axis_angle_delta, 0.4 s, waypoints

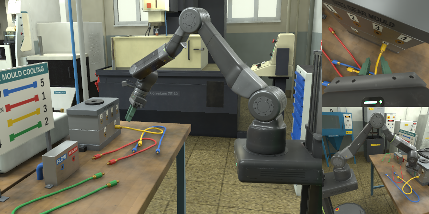R 662 -248 105, 43 18 -89, 39 -92 0, 30. Base. Camera 278 1255 527, 14 -96 -23, -99 -14 -3

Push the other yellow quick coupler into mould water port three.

position: -3.7 2.3 0.3; rotation: 0.00 0.02 1.00 26.7; gripper: 3.3
base: 0.0 0.0 0.0
